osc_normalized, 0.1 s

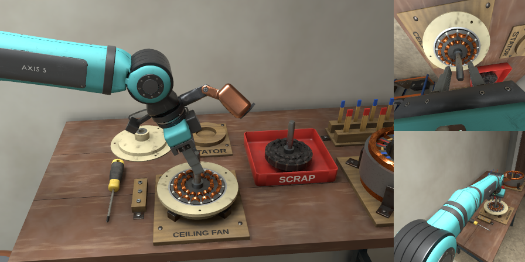R 619 267 120, 33 16 -93, -43 90 0, 40. Camera 841 -394 639, -26 80 -53, 95 30 -3

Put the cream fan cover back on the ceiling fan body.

[-0.020, 0.000, 0.057, 0.000, 0.000, 0.000, 0.28]
